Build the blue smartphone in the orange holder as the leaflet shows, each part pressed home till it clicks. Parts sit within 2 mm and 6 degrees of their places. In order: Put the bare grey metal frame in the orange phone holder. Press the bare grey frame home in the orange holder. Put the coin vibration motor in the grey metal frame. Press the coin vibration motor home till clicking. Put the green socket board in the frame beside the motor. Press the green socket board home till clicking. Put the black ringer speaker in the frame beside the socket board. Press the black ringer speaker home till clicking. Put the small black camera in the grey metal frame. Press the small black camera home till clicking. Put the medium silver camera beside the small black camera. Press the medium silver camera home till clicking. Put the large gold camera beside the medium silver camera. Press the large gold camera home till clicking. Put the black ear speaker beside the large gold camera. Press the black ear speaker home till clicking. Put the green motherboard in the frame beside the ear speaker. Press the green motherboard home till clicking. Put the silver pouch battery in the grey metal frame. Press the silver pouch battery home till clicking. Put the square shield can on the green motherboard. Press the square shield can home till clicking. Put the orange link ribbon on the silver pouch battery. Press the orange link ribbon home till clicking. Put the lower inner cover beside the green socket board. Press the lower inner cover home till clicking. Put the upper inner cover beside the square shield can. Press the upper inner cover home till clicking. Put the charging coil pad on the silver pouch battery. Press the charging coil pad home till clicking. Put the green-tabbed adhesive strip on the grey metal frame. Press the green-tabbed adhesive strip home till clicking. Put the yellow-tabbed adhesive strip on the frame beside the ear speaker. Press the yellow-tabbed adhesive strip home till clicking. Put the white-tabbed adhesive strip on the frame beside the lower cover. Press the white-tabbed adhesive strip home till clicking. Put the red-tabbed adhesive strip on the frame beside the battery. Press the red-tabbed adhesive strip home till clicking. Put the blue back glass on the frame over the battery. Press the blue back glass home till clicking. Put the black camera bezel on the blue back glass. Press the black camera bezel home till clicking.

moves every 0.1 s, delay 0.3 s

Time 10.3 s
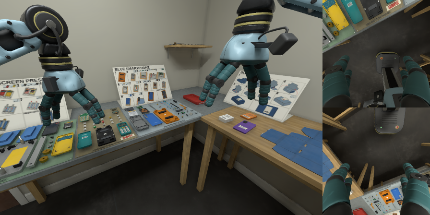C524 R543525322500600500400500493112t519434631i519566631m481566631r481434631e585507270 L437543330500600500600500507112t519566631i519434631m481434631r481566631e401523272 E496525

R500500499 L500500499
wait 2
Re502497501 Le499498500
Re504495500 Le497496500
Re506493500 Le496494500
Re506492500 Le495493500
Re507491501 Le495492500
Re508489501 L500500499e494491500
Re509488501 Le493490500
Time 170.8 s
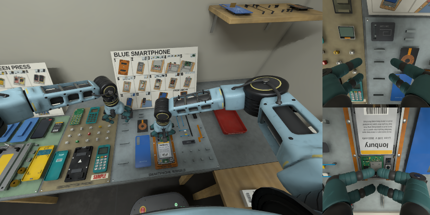C550 R501645328500600507401500489002t519490607i519508607m481509607r481491607e571561312 L446632342500600500599500512054t519535618i519465618m481465618r481535618e400552286 E492550

R500507499
R500507499i500502501
hold
R500506499
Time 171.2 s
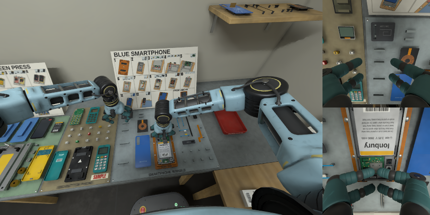C550 R501647329499600508401500488003t519490608i519509608m481510608r481490608e571562312 L446632342500600501599500512054t519535618i519465618m481465618r481535618e400552286 E492550

Rt500499502i500503503
R500504499t500499503i500503504
R500497499
R500489497t500499504i500503505
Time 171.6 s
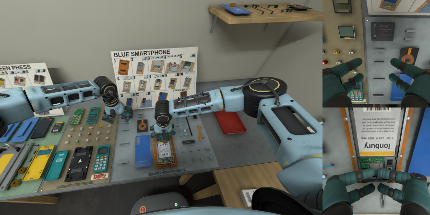C550 R501647329499600508401500488004t519490607i519509607m481510609r481490609e571562312 L446632342500600501599500512054t519535618i519465618m481465618r481535618e400552286 E492550

R501486488
R503485478t500500501i500501501e505489500
R504489469t500500499i500499499
R504492469i500499498
R503496477
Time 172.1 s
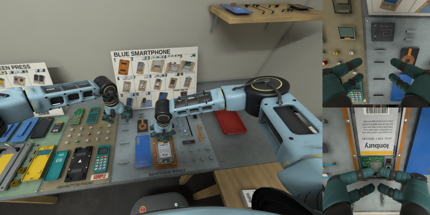C550 R501645327499600508401500488007t519489611i519512611m481510609r481490609e572561311 L446632342500600500599500512054t519535618i519465618m481465618r481535618e400552285 E492550

R502498488t500500499i500499499
hold
hold
hold
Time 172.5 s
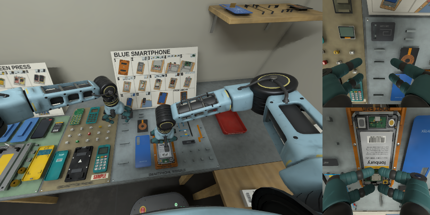C550 R502642318499600509401500488006t519489610i519511609m481510609r481490609e574558311 L446632342500600501599500512054t519535618i519465618m481465618r481535618e400552286 E492550

R507500502500500499500t500497500i500503500m500503501r500497501
R515500505500501498500
R529500510500501495500t500498500m500503500
R541500515500501493500r500499500
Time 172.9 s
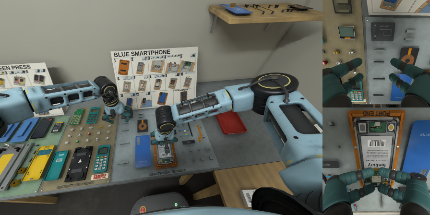C550 R503642317499600508401500488007t519489609i519511609m481511609r481489609e574558311 L446632342500600500599500512054t519535618i519465618m481465618r481535618e400552286 E492550

R552500519500501492500
R558500521500502491500
R561500522499502490500e528490488
R561500522499502489500
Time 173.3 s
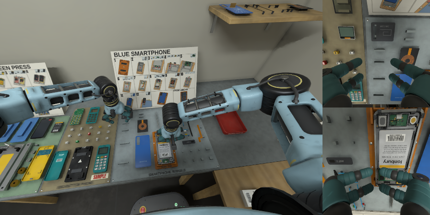C550 R513642321505600508401506489011t519487609i519513609m481513609r481487609e579557310 L446632342500600500599500512054t519535618i519465618m481465618r481535618e400552286 E492550

R558501521499501490500
R553501520500501491500
R543501516500501492500
R533501511500501494500
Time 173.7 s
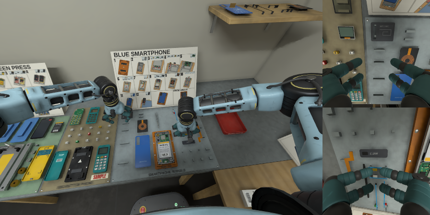C550 R536642330517598507402518491011t519487609i519514609m481513609r481487609e592554304 L446632342500600501599500512054t519535618i519465618m481465618r481535618e400552286 E492550

R521502507
R512503504500500497500
R506503502
hold
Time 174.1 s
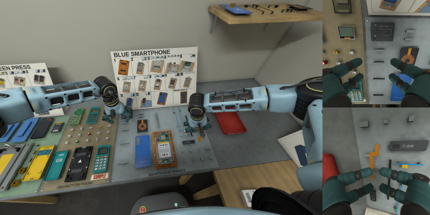C550 R548643334524597506403524492011t519487609i519514609m481513609r481487609e596554301 L446632342500600500599500512054t519535618i519465618m481465618r481535618e400552286 E492550

hold
hold
hold
hold
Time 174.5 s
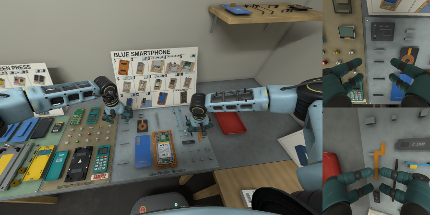C550 R551644335526596506404526492011t519487609i519514609m481513609r481487609e597554301 L446632342500600500599500512054t519535618i519465618m481465618r481535618e400552286 E492550

hold
R501504499501500500500
R502509499501500499500
R504514499
R504516500
R504514500e495504503
R503511500
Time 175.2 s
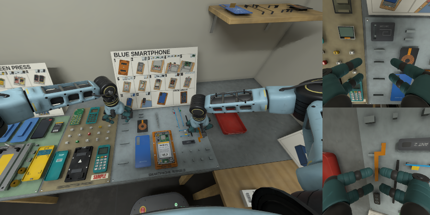C550 R551646335526596507404527492011t519487609i519514609m481513609r481487609e596555301 L446632342500600500599500512054t519535618i519465618m481465618r481535618e400552286 E492550

R502507499
R501505499
hold
hold
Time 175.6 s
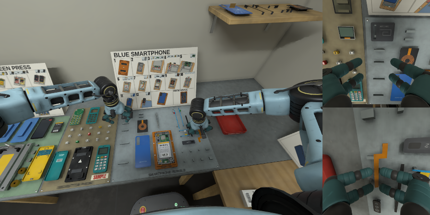C550 R552651335527596507404527492011t519487609i519514609m481513609r481487609e595557302 L446633342500600501599500512054t519535618i519465618m481465618r481535618e400553286 E492550

hold
Rt500505500i500495500m500495500r500505500
hold
R500499499500500499500t500505500i500495500m500495500r500505500
Rt500505500i500495500m500495500r500505500
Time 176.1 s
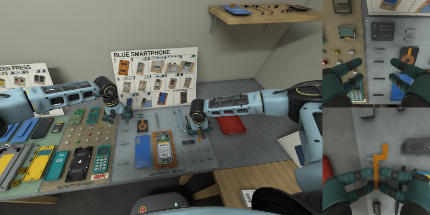C550 R553652335526596507404527492010t519487609i519513609m481513609r481488609e595557302 L446633342500600500599500512054t519535618i519465618m481465618r481535618e400553286 E492550

Rt500500499i500500499m500495500r500505500
Rt500501499i500498498m500499499r500501499
Rt500503498i500495497m500497498r500503497
hold
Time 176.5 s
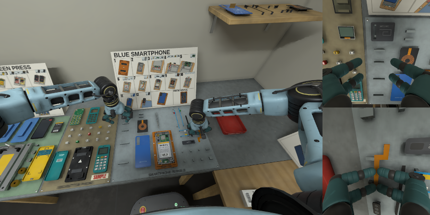C550 R553652335527596507404528492000t519492609i519509610m481507609r481493610e595557302 L446633342500600501599500512054t519535618i519465618m481465618r481535618e400553286 E492550

hold
R500496499
R500492499
R496483497501500501500
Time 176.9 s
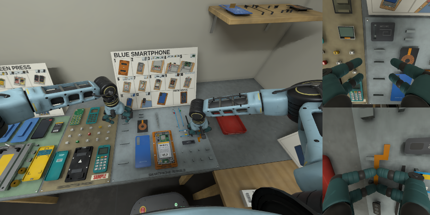C550 R553652335527596507404528492000t519493609i519507609m481506609r481494609e595557302 L446633342500600500599500512054t519535618i519465618m481465618r481535618e400553286 E492550

R490478494501500502500
R474479485501500505500
R459484477501499508500
R447491470501499510500e484500510
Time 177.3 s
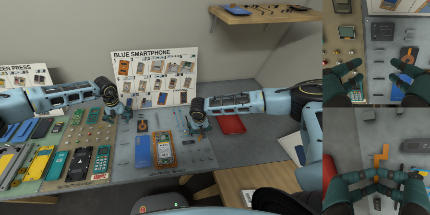C550 R552648335527596507404527492000t519494609i519507609m481506609r481494609e595556301 L446633342500600500599500512054t519535618i519465618m481465618r481535618e400553286 E492550

R443495468501499510500
R442498467501499511500
R442498467500498511500
R445499469500498511500
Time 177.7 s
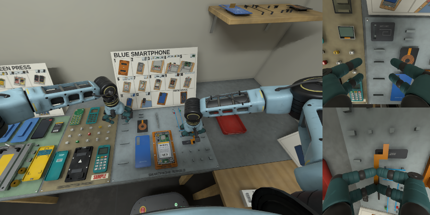C550 R538643328518598509402519492000t519494609i519507609m481506609r481494609e594555302 L446633342500600500599500512054t519535618i519465618m481465618r481535618e400553286 E492550

R450499471500498510500
R460501477501499508500e477507509
R471504483501499506500
R483506490500500504500
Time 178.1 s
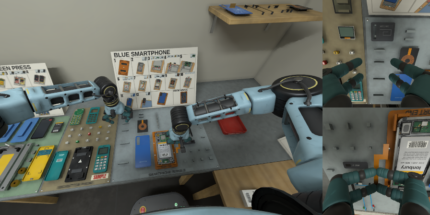C550 R516643316505599510401506490000t519494609i519507609m481506609r481494609e584558308 L446633342500600500599500512054t519535618i519465618m481465618r481535618e400553286 E492550

R492508494500500503500
hold
R500503498
hold
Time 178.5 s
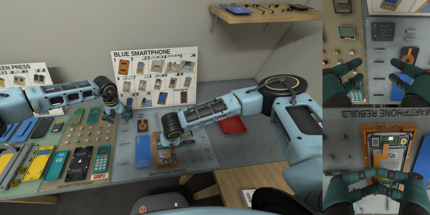C550 R508643312500599511401501489000t519494609i519507609m481506609r481494609e579559310 L446632342500600500599500512054t519535618i519465618m481465618r481535618e400552286 E492550

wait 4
R500502500498498500500
R500503500497496501500
R500504500497496501500
R500503500
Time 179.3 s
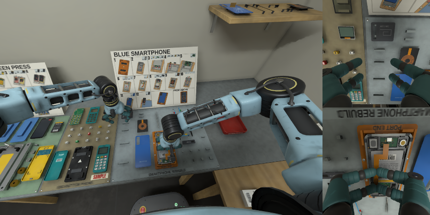C550 R508645312499599511401500489000t519494609i519507609m481506609r481494609e579560310 L446632342500600500599500512054t519535618i519465618m481465618r481535618e400552286 E492550

hold
R500501499
hold
hold
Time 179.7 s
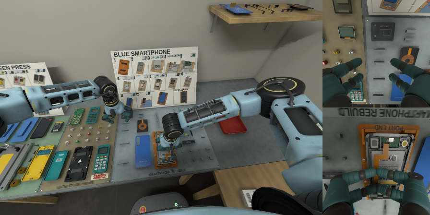C550 R508646312498600508401499485000t519493609i519507609m481506609r481494609e579560309 L446632342500600500599500512054t519535618i519465618m481465618r481535618e400552286 E492550

hold
Rt500501499i500498498m500499498
Rt500498500i500501500m500502500r500498500
Rt500494500i500505500m500506500r500494500
Rt500494501i500507501m500506501r500493501
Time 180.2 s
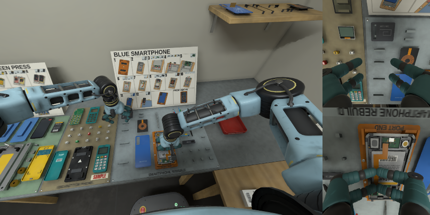C550 R508646312498600508401499485000t519493609i519507609m481506609r481494609e579561309 L446632342500600500599500512054t519535618i519465618m481465618r481535618e400552286 E492550

Rt500495501
Rt500498500i500503500
hold
Rm500501500
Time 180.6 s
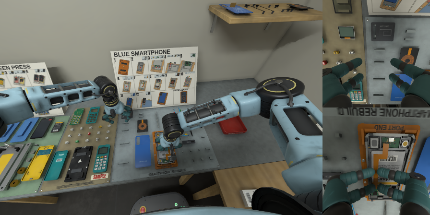C550 R508646312498600508401499485008t519488609i519511609m481511609r481489609e579561309 L446632342500600500599500512054t519535618i519465618m481465618r481535618e400552286 E492550

hold
R501499499
R501497499
R501493499
R500493499
R500495499
hold
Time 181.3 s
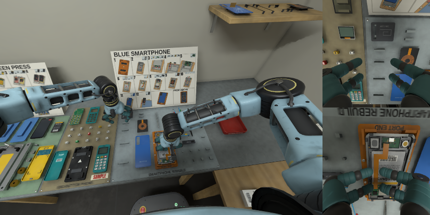C550 R508646312498600508401499485011t519487609i519513609m481513609r481487609e579560309 L446632342500600500599500512054t519535618i519465618m481465618r481535618e400552286 E492550

hold
hold
R499500497498501501500
R497500495497501503500
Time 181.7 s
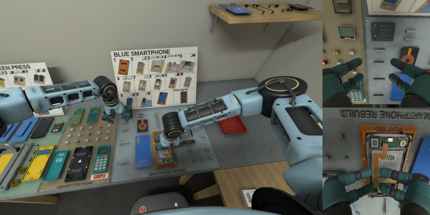C550 R508644312498600508401499485011t519487609i519513609m481513609r481487609e580560309 L446632342500600500599500512054t519535618i519465618m481465618r481535618e400552286 E492550

R495500492495501506500
R494501489494502508500
R494501489494502508500
R496501491495501506500
R498502495497500504500
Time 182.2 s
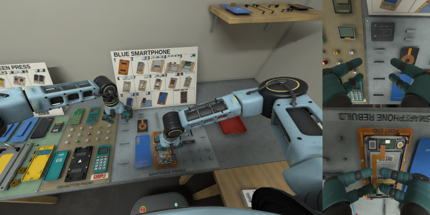C550 R507644310493600504401494487011t519487609i519513609m481513609r481487609e581561309 L446632342500600500599500512054t519535618i519465618m481465618r481535618e400552286 E492550

R499504497
R500507499
R500508499
R500508499
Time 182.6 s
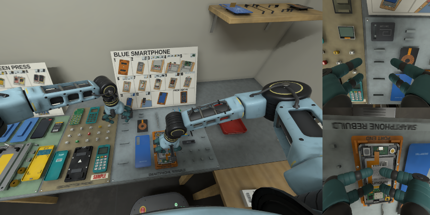C550 R505645307487599499402487488011t519487609i519513609m481513609r481487609e583562308 L446632342500600500599500512054t519535618i519465618m481465618r481535618e400552286 E492550

R500509499
Rt500499502
Rt500498503r500498503
Rt500497504r500497504
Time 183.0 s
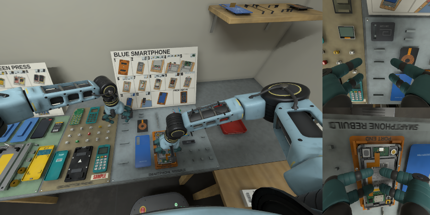C550 R505647308486599498402486489009t518488607i519513609m481513609r481488607e583563308 L446632342500600501599500512054t519535618i519465618m481465618r481535618e400552286 E492550

R499505499
R499497499t500496505r500496505
R499489498
R500485490t500496505r500496505e502492500
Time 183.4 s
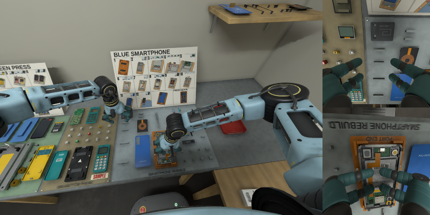C550 R505647308487599498402486488009t518489606i519513609m481514609r481489606e583564308 L446632342500600501599500512054t519535618i519465618m481465618r481535618e400552286 E492550

R502485480t500498502r500498502e503490500
R504489472t500501499r500501499e503495499
R504492472t500502498r500502498e503498499
R502496480t500502498
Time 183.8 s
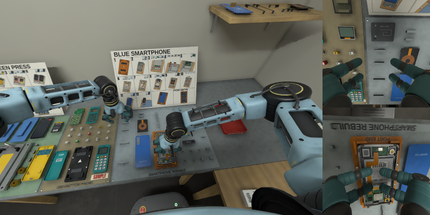C550 R505644306486599498402486489013t518485612i519513609m481514609r481485611e584561307 L446632342500600500599500512054t519535618i519465618m481465618r481535618e400552285 E492550

R501498490
hold
hold
hold
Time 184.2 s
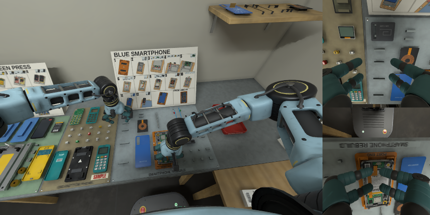C550 R506642298486599499402486488011t518486610i519513609m481514609r481486610e585561307 L446632342500600500599500512054t519535618i519465618m481465618r481535618e400552286 E492550

R503500501500505500500t500495499i500505500m500504500r500496499
R506500503500510499500
R512500507500519498500t500496500m500504500
R517500511500527497500r500498500
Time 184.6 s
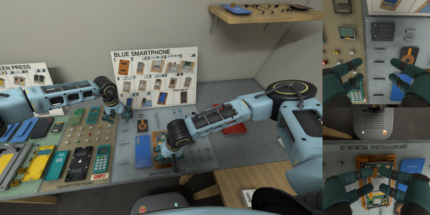C550 R506642298486599498401486490012t518486609i519514609m481514609r481486609e585561307 L446632342500600500599500512054t519535618i519465618m481465618r481535618e400552286 E492550

R522500514500533497500
R524499516500537497500
R525499517499539497500e517499490
R525500517499540497500e515497491
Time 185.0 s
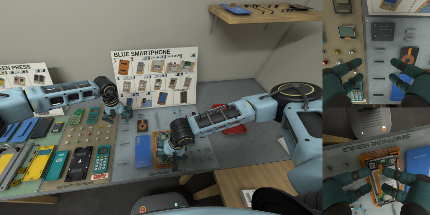C550 R511642301489599501402489518020t518482609i519518609m481518609r481483609e589562305 L446632342500600500599500512054t519535618i519465618m481465618r481535618e400552286 E492550

R526500518498541496500e515498491
R525500517498540497500e514501490
R525500518498540497500e514501490
R525500518498540497500e514500490
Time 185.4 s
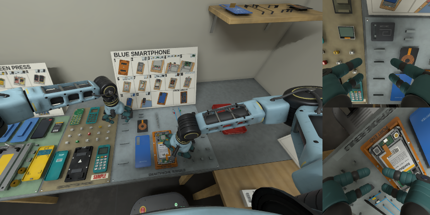C550 R520642307494600504421493561021t518482609i519518609m481518609r481482609e595561301 L446632342500600501599500512054t519535618i519465618m481465618r481535618e400552286 E492550

R524500516497538498500e512498491
R522499515497534498500e510499492
R518500512498527499500
R513501509499521499500
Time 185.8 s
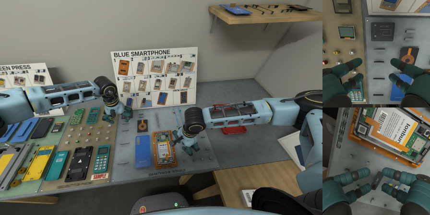C550 R529642314499600502458498591021t518482609i519518609m481518609r481482609e600562298 L446632342500600501599500512054t519535618i519465618m481465618r481535618e400553286 E492550

R509503505500514499500
R505503503500508500500
R502502501500504500500
hold
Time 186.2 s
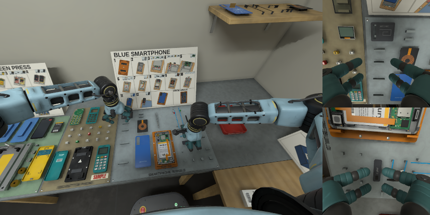C550 R534642317500600500485500599021t518482609i519518609m481518609r481482609e603562295 L446632342500600500599500512054t519535618i519465618m481465618r481535618e400552286 E492550

R500500499
hold
hold
hold
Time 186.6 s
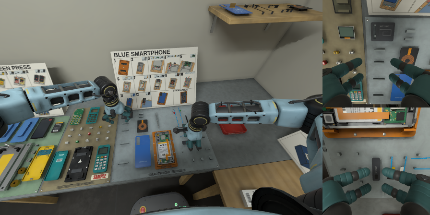C550 R535643318500600500489500599021t518482609i519518609m481518609r481482609e603562295 L446632342500600500599500512054t519535618i519465618m481465618r481535618e400552286 E492550

hold
R500505499
R500510499
R500515498
R500516499
R500514498
R500511499
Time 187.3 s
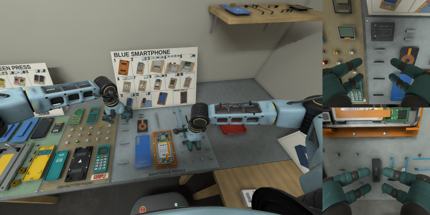C550 R535646318500600500488500599021t518482609i519518609m481518609r481482609e602563295 L446632342500600500599500512054t519535618i519465618m481465618r481535618e400552286 E492550

R500507499
R500505499
hold
hold
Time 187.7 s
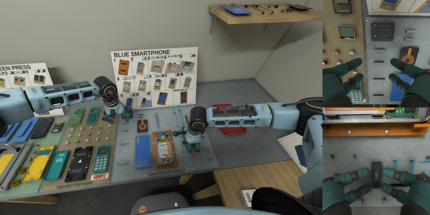C550 R535650318500600500488500599021t518482609i519518609m481518609r481482609e602565296 L446632342500600500599500512054t519535618i519465618m481465618r481535618e400552286 E492550

hold
Rt500505500i500495500m500495500r500505500
hold
Rt500505500i500495500m500495500r500505500
Rr500502500
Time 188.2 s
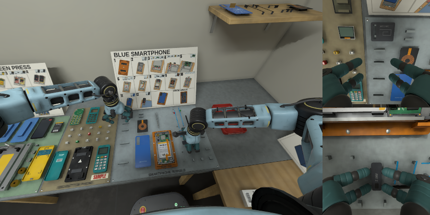C550 R535651318500600500488500599019t518483609i519517609m481517609r481483609e601565296 L446632342500600500599500512054t519535618i519465618m481465618r481535618e400552286 E492550

Rt500502499i500498499m500497499r500502499
Rt500503498i500497498m500496498r500503498
Ri500497498
Rr500503498
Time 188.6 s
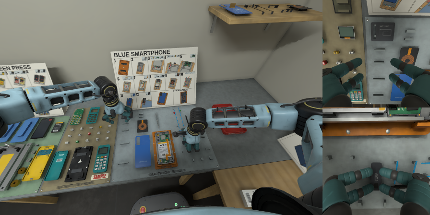C550 R535651318500600500488500599010t518487609i519513609m481513609r481487609e601565296 L446632342500600500599500512054t519535618i519465618m481465618r481535618e400553286 E492550

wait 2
R500497499
R500493499
R497486497
R492481493
R478481482
